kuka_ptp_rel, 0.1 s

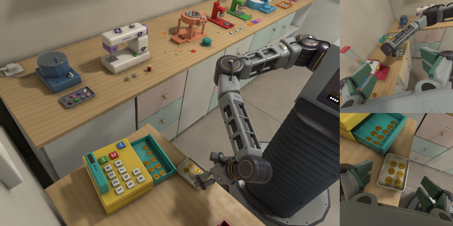R joints 80 30 -92 82 -122 112 138, 629 -246 70, 2 -62 -78, -100 -4 1, 112. L joints 42 47 -14 136 -93 74 2, 458 82 383, 39 -79 -47, -90 -44 -1, 112. Torso joints 189. Camera 1072 -66 818, -53 -45 -72, -71 70 8

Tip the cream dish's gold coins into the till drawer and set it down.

R: PTP_REL {A1 0.06, A2 0.35, A3 -1.41, A4 -0.31, A5 0.31, A6 -1.41, A7 0.27}
